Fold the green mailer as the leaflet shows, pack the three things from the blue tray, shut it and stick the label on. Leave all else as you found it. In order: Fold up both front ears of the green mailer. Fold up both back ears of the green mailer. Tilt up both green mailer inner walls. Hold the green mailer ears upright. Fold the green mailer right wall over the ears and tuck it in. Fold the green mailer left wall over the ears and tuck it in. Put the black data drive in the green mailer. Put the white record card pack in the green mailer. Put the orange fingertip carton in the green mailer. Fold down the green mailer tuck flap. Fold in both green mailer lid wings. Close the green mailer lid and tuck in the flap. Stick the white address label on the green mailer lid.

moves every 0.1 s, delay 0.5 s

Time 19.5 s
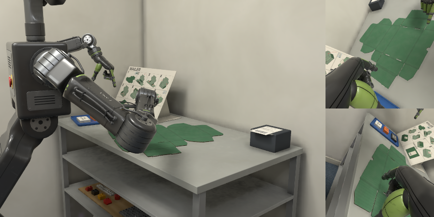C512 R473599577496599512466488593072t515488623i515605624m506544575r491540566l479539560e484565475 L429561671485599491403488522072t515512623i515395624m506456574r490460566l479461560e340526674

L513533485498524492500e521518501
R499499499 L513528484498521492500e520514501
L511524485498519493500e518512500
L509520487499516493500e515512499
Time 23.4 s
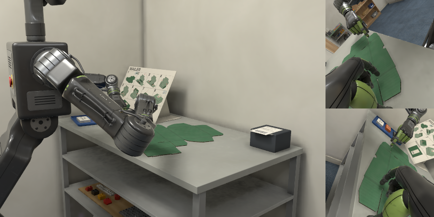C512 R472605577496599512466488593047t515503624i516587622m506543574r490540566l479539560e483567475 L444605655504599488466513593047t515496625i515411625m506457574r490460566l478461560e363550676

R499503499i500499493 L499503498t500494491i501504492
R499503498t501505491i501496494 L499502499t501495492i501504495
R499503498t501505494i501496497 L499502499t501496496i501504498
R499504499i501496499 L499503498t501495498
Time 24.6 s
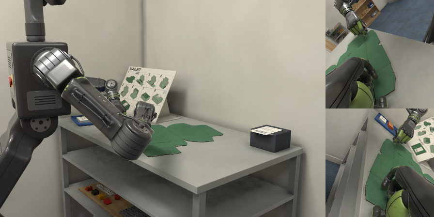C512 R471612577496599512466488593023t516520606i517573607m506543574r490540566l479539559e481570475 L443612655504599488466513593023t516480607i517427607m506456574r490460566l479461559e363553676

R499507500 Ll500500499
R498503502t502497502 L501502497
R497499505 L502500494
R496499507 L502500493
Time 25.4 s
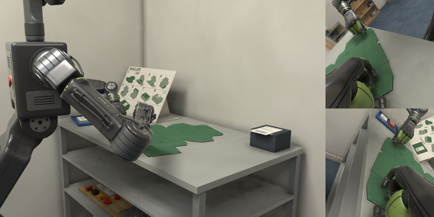C512 R471613578497599511466488593024t516519606i517574608m506544575r490540566l478539560e481571476 L444614654505599489466512593025t516481606i517426607m506456575r490460566l478461559e364554675

R503500498501497501500t499504499 L502501485499498500500t500496499
R506501495501497500500 L501502482499498500500
R507501493501497500500t499505498 L501502481498497500500t501494498
R508500493501497501500t499506498 L501502480498497500500t501493498
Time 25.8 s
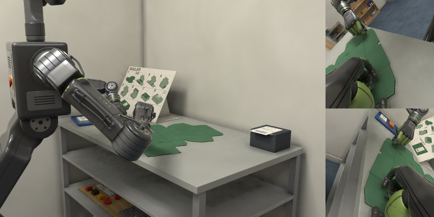C512 R471612579497599511466489593028t518516608i517574608m506544575r490540566l478539560e481571478 L444613652504599489466511593028t517484607i517426607m506456575r490460566l478461559e364554675

R507500494501497501500t499507498 L502502481499498500500t501492498
R507500495501497500500t498507498 L502501481499498500500t500492498
R506500495501496500500t498507497 L502501481498497500500t500491497
R506500495501496501500t498507497 L502501480498497500500t500491497
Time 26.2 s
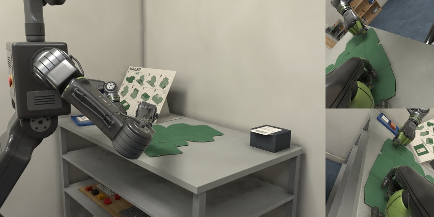C512 R473612577496599511463489592028t518516607i517574608m506544575r490540566l478539560e482570477 L444613649505599490462511592029t516485608i517426607m506456575r490460566l478461559e364554675

R506500495501497501500t498508497 L502501480498498499500t501490496
R506500495501497500500 L502501479498498499500
R505500496501497500500 L502501480498497500500t500490496
R502499498 Lt500491496i499500501
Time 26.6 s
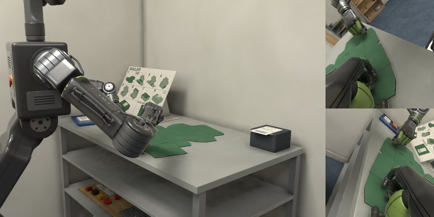C512 R477612574496599510459489590027t518517607i517574608m506544575r490540566l478539560e482568475 L445613644505599490458511590028t517484607i517426607m506456575r490460566l478461559e362554675

R499498501t499508496 L501499490
R497494503501499501500 L501495492t501492496e502498501
R496488505i499501500 L501490491e502495502
R494482507 L503483490
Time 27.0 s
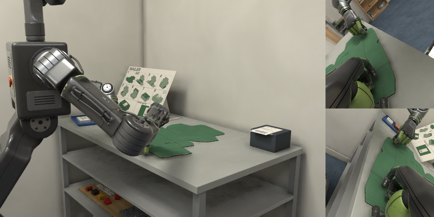C512 R481613570495599510455489589026t518518607i517574607m506544575r490540566l478539560e482566473 L445613640506599490454511588026t518482607i517426607m506456575r490460566l478461559e361554675

R492479509t499507495 L504479488t499492495
R490478513 L506478484
R488478517 L508479480i500499500
R486480520t498510492i499503502 L510480476t497489493
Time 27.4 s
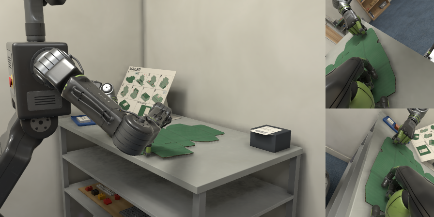C512 R482612569495599509454489588025t518519607i517574607m506544575r490540566l478539560e482566472 L445613638505599490453512588025t520481607i516426608m506456575r490460566l478461559e361554675

R484481523t495508499i500498501m500500499r500500499l500500499 L512482472t493493498i500502500m500500499r500500499
R481483527t495517496i501492499m500500497r500500497l501500497 L513484468t494486496i501506499m500500497r500500497l501499498
R479485529t495528492i501490498 L514487465t494474492i501508499
R479490530502499501500t496533490i500497501m500500497r500500497l501501497 L515491465t495469491i500503502m500500497r500500497l501499497
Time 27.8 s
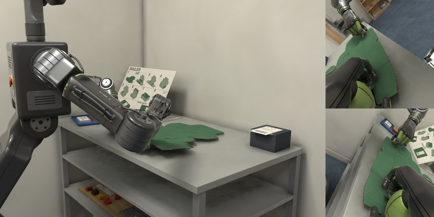C512 R482604570495599509454490588028t520515610i517572606m506544575r490540566l478539560e484564473 L446605637505599490453511588027t522485610i517428607m506456575r490460566l478461559e361551676

R478494532t496536491i499504505m500500497r500500497l501500497 L515495463t495466491i499496505m500500497r500500497
R500499497500500500500t495538491i498510507m500500497r500500497l501500498 L498499500500500500500t495463491i498491507m500500497r500500497l500500498
Rm500500497r500500497l500500498 Lt495457491m500500497r500500497l500500498
Ri499504504m500500497r500500497l500500498 Lm500500497r500500497l500500498
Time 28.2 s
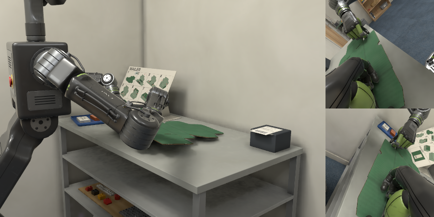C512 R479599576495599509454490588040t521497615i519561601m506544573r490540565l479539558e486563477 L449600632505599490453511587039t522502615i519439601m506457573r490460565l479461558e364551676

Rt500512492m500500497l500500498 Lt500488493i500499500m500500497l500499498
Ri500499499m500500497r500501497l500501498 Lt501495496m500500497r500499497l500499498
Rt500491500i498511502m500500506r500500505l500499504 Lt500509500i498489502m500500506r500500505l500500504
Ri498511503m500500506r500500505l500499505 Lm500499507
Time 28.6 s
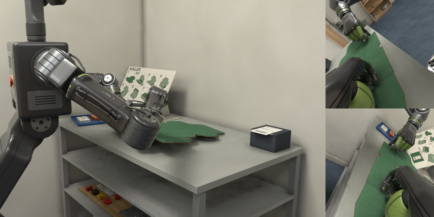C512 R480599576494599510455489589033t517505615i519562603m506544569r490540561l479539555e487564479 L449600633505599489452512587033t518496615i519438604m506457569r490460561l479460555e366552676

Rm500500506r500500505 Lm500500506l500502505
Rm500500504r500500502 L499499500m500500504r500500502l501501503
Rr500500502l500500502 Lr500500502 B501494509
Ll500500501 B502484524
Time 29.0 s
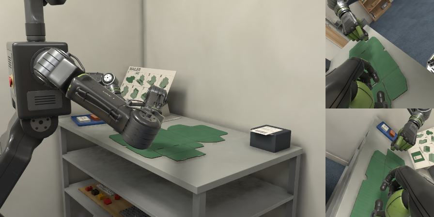C512 R478599577495599509454490588008t517530604i518564605m506544565r490540558l479540553e487564480 L450600630505599490453511587009t517470605i518436605m506456565r490459558l478459553e366552676

Rr500500502 B504476538
B504475539
B503481528
hold
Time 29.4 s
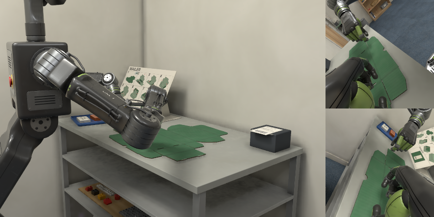C512 R478599577495600509454490588024t517520606i516574608m506543574r491540564l479539558e487564480 L450599631505599490452511587024t516481606i516426607m506457574r490460564l479461559e366552676

hold
R495498504
hold
hold
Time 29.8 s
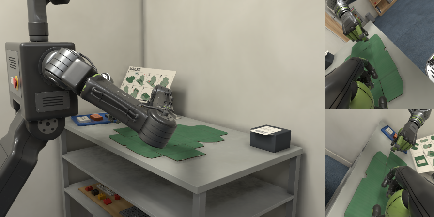C512 R481599578494599508445490583024t517520606i516574608m506543574r491540566l478539559e498564482 L448599628506599491444510582025t516481606i516426607m506457575r490460566l478461559e360552666

hold
hold
hold
hold
